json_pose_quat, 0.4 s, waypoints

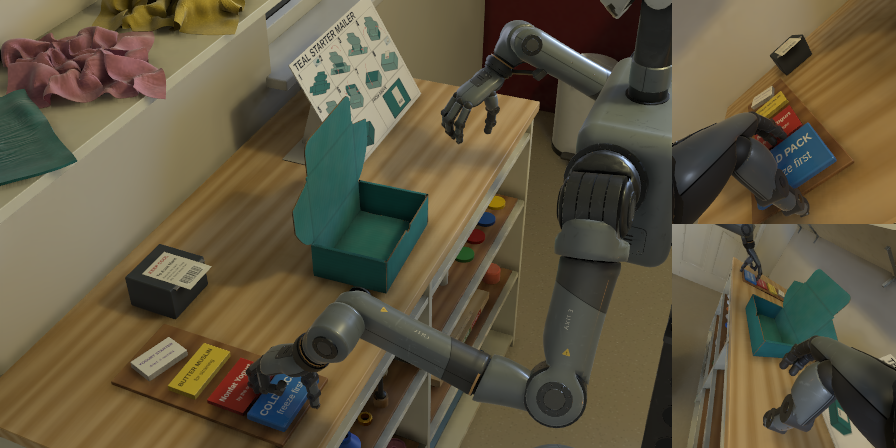R 438 -289 160, 6 6 -100, 60 80 8, 63, tips 17 7 124, 27 86 125, 6 87 124, -16 87 121. L 505 449 33, 2 1 -100, -100 -1 -2, 89, tips 17 4 124, 28 -99 124, 6 -103 125, -13 -40 67. Base. Camera -135 1408 1248, 38 -70 -60, -89 -45 -5
{"right": {"position": [0.438, -0.289, 0.160], "rotation": [0.017, 0.314, 0.948, 0.038], "gripper": 0.063, "thumb": [0.017, 0.007, 0.124], "index": [0.027, 0.086, 0.125], "middle": [0.006, 0.087, 0.124], "ring": [-0.016, 0.087, 0.121]}, "left": {"position": [0.505, 0.449, 0.033], "rotation": [0.011, -0.710, 0.704, -0.004], "gripper": 0.089, "thumb": [0.017, 0.004, 0.124], "index": [0.028, -0.099, 0.124], "middle": [0.006, -0.103, 0.125], "ring": [-0.013, -0.040, 0.067]}, "base": [0.000, 0.000, 0.000]}

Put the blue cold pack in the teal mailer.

{"right": {"position": [0.439, -0.289, 0.160], "gripper": 0.064, "index": [0.027, 0.087, 0.125]}, "left": {"position": [0.500, 0.449, 0.028], "rotation": [0.003, -0.711, 0.703, 0.002], "gripper": 0.084, "index": [0.028, -0.097, 0.125], "middle": [0.006, -0.095, 0.125]}}
